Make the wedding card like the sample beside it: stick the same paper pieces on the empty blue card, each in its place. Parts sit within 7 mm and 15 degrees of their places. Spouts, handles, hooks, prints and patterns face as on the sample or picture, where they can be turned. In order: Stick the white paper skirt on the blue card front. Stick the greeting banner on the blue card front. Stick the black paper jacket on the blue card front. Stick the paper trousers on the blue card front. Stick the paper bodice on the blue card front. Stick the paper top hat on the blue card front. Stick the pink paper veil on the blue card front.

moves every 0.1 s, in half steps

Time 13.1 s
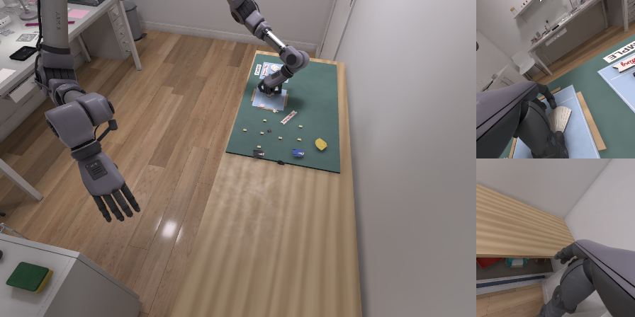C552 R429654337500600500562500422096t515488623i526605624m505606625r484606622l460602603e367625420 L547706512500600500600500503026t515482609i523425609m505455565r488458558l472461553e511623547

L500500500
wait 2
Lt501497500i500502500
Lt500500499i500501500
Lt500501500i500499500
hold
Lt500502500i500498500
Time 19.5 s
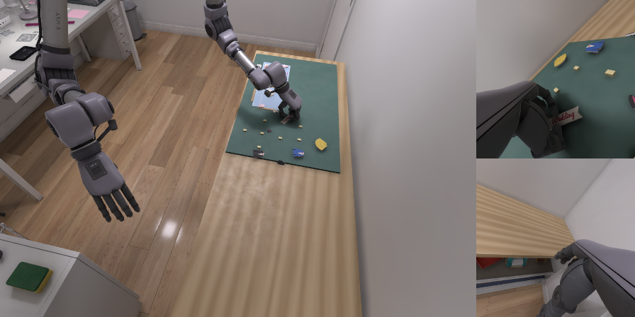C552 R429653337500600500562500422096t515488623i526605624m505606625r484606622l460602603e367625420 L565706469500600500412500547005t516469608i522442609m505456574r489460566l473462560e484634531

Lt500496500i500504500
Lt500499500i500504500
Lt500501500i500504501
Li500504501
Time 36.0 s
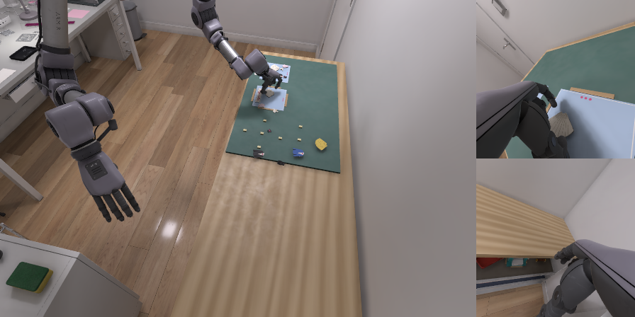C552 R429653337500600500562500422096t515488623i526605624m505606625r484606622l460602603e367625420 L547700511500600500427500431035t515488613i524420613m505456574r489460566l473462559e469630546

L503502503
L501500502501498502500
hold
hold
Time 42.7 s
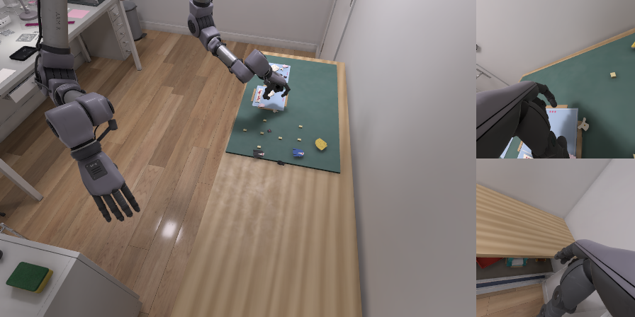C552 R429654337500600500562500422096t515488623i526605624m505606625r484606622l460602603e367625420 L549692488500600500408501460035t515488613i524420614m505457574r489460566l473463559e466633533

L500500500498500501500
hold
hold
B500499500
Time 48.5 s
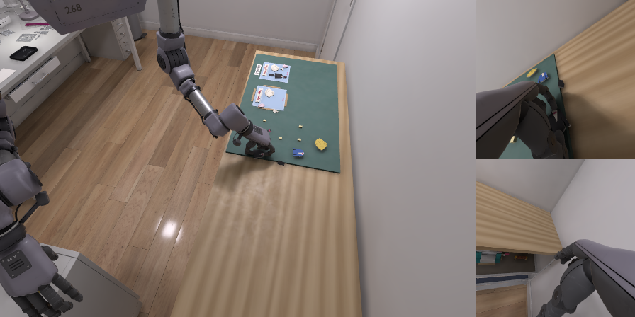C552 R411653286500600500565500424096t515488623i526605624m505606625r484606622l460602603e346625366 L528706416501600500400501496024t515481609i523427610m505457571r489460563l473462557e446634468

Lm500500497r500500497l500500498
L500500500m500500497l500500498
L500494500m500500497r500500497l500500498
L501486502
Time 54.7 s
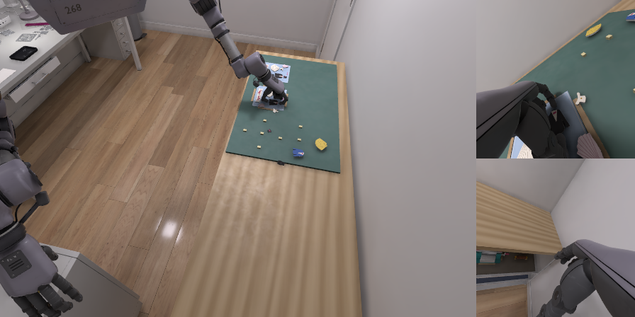C552 R411653286500600500565500424096t515488623i526605624m505606625r484606622l460602603e346625366 L550706495500600501401500510031t516485609i524422610m505457574r489460566l473463559e471608530

L500488500
L500482500
L501476493
L501474478502502499500
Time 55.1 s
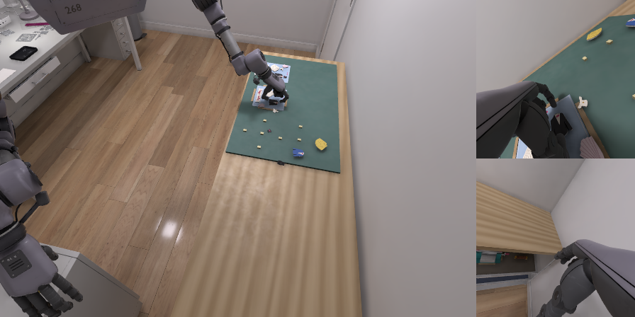C552 R411654286500600500565500424096t515488623i526605624m505606625r484606622l460602603e346625366 L550702494500600501401500510031t516485609i524422610m505457574r489460566l473463560e472605532

L501474447508502499500
L500478413514502498500
L500480374516502497500
L500482352521504498500
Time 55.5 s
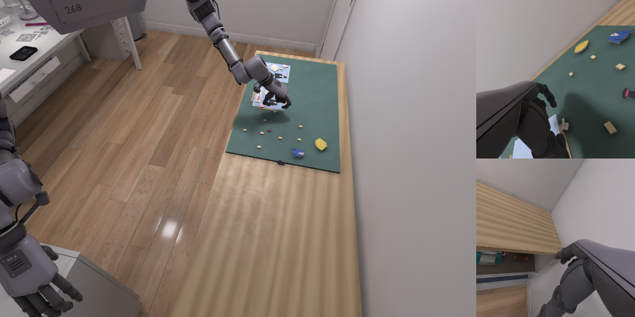C552 R411654286500600500565500424096t515488623i526605624m505606625r484606622l460602603e346625366 L550697475502599510401501512031t516485609i524422610m505457574r489460566l473463560e469613525

L500484339523504497500
L501490341523504499500
L502500338525504498500
L501508336524504496500
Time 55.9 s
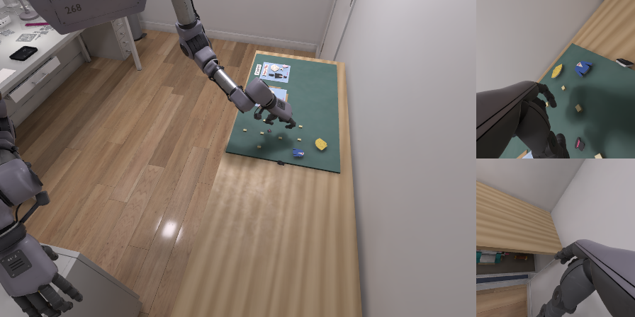C552 R411653286500600500565500424096t515488623i526605624m505606625r484606622l460602603e346625366 L551696443504596527401500515031t516485609i524422610m505457574r489460566l473463560e464632490

L500516339523504497500
L501520345523504497500
L502520362519502498500
L501518391514502498500
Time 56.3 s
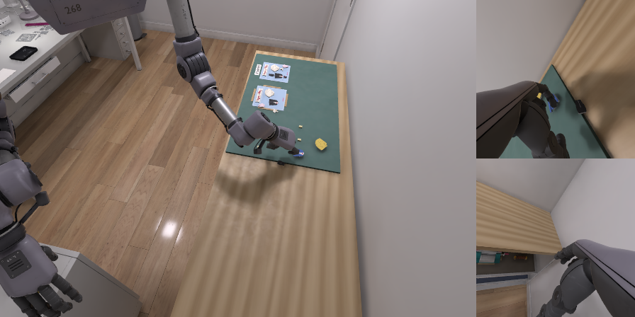C552 R411653286500600500565500424096t515488623i526605624m505606625r484606622l460602603e346625366 L550699413506591541401499516031t516485609i524422610m505457574r489460566l473463560e466632455

L500514430510502498500
L499510463
hold
hold
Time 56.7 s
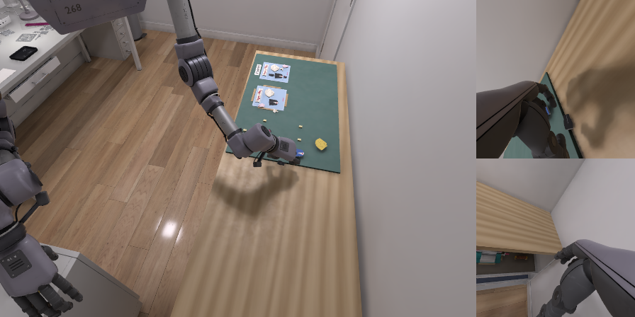C552 R411653286500600500565500424096t515488623i526605624m505606625r484606622l460602603e346625366 L551701406507590544401500517031t516485609i524422610m505457574r489460566l473463560e469629444

L501500502501500502500
hold
L500500500500500500500
hold
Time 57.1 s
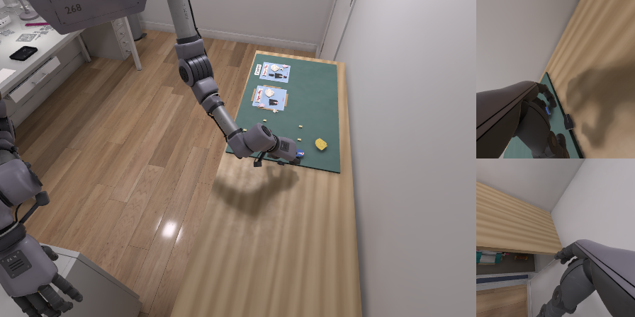C552 R411653286500600500565500424096t515488623i526605624m505606625r484606622l460602603e346625366 L551701406507589544401499517031t516485609i524422610m505457574r489460566l473463560e469629444

hold
L500514500t500498499i500502499
L500526500t500495499i500505499
L500528500
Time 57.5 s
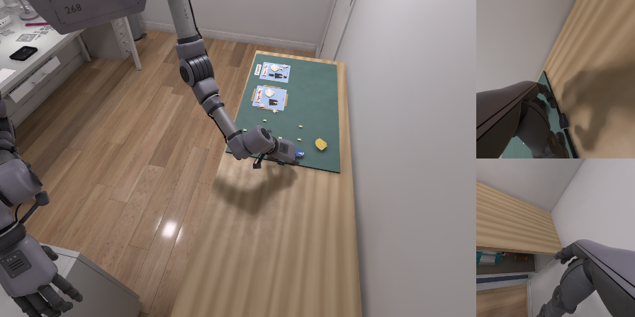C552 R411653286500600500565500424096t515488623i526605624m505606625r484606622l460602603e346625366 L550704406507589544401499517028t516483608i524424610m505457574r489460566l473463560e470629443

L500520500t500496500i500505500
L500514500i500501500
L500510500t500495499i500503499m500500497r500500497l500500498
Lt500499500i500501500m500500501r500500501l500499500
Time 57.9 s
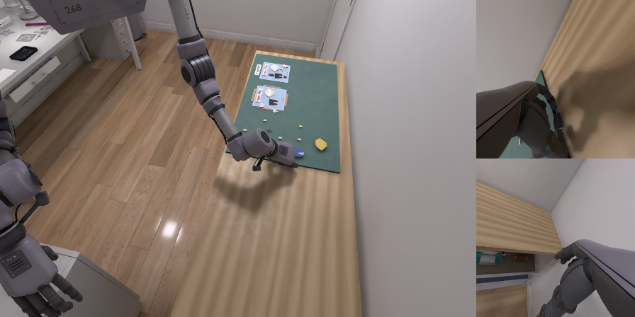C552 R411653286500600500565500424096t515488623i526605624m505606625r484606622l460602603e346625366 L550707406507589544401499517021t516479608i523428609m505457573r489460565l473463559e472628442

Li500503500m500500501r500500501
Li500500501m500500502l500500501
Li500499500
Lt500499500i500502500
Lt500495500i500505500
L500502500
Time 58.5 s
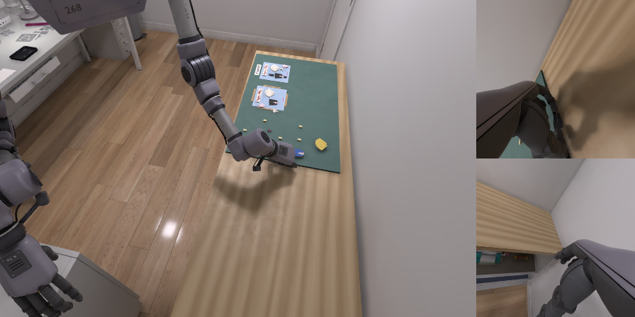C552 R411653286500600500565500424096t515488623i526605624m505606625r484606622l460602603e346625366 L550707406507589544401499517016t516476608i523433610m505457574r489460566l473462560e472628442

Lt500496500i500505500
Li500505500
Li500505500
Lt500502499i500501499
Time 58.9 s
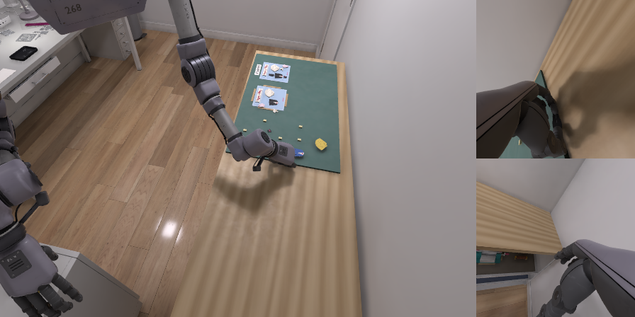C552 R411653286500600500565500424096t515488623i526605624m505606625r484606622l460602603e346625366 L551707406507589544401499517012t516474609i522437610m505457574r489460566l473462560e472628442

Lt500499499i500502498m500500498r500500498l500500498
Lt500498499m500500497r500500497
Lt500497499i500503499m500500497r500500497l500500497
Lm500500497r500500497
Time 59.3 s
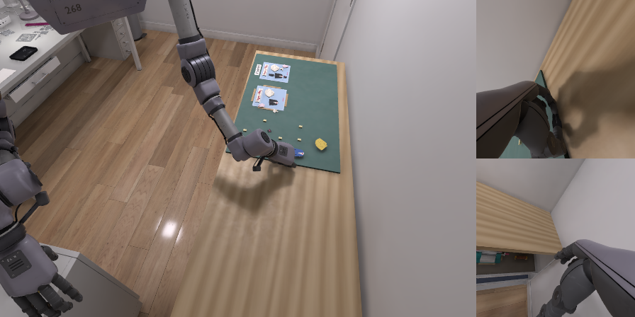C552 R411653286500600500565500424096t515488623i526605624m505606625r484606622l460602603e346625366 L550707406507589544401499517012t516474608i522437609m505457572r489460563l473462557e472628442

Lt500499499m500500497l500500498
Lt500499500r500499498l500499498
hold
hold
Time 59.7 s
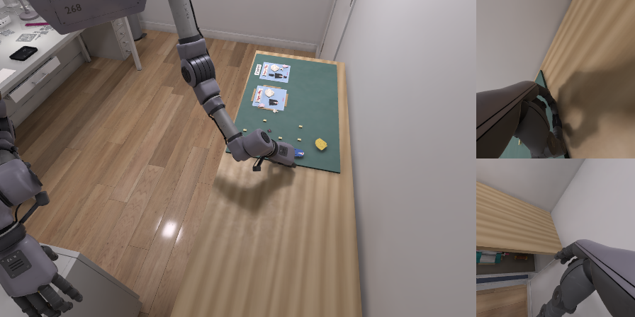C552 R411653286500600500565500424096t515488623i526605624m505606625r484606622l460602603e346625366 L550707406507589544401499517012t516474608i522437609m505457569r488459561l473461555e472628442

L500494500
L501486502
L501472506497498499500
L501460517496490495500
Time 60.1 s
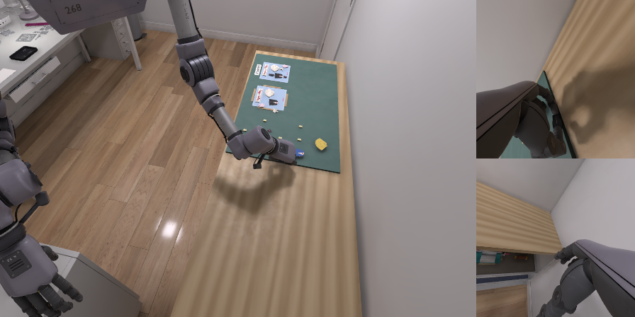C552 R411653286500600500565500424096t515488623i526605624m505606625r484606622l460602603e346625366 L551703407507590543401500516012t516474609i522437609m505457569r488459561l473461555e470629443

L504464540489474490500
L509476566482458484500
L514486594476440480500
L517488610472428480500
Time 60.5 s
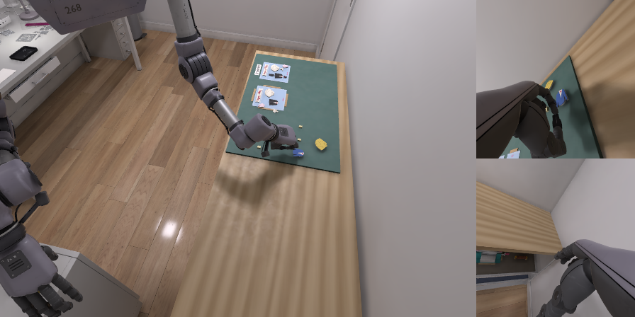C552 R411653286500600500565500424096t515488623i526605624m505606625r484606622l460602603e346625366 L552699419505594534401510488012t516474609i522437609m505457569r488459561l473461555e468632453

L519492616471422482500
L519500620471418484500t501498499m500500499
L518510618471418488500t500496499i499505499r500500499
L516516617473418492500t500496498m500499498l500500499
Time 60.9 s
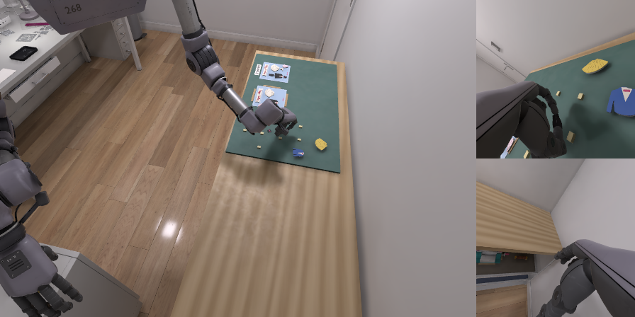C552 R411653286500600500565500424096t515488623i526605624m505606625r484606622l460602603e346625366 L556699445502599512430510430012t515474609i522437610m505457568r488459560l473461554e472633466

L515518605477426497500t500495498m500499498r500499498
L513516586482440499500i500505497m500499498r500499498l500499498
L508512553487462501500m500500498
L505506526494480502500r500500499
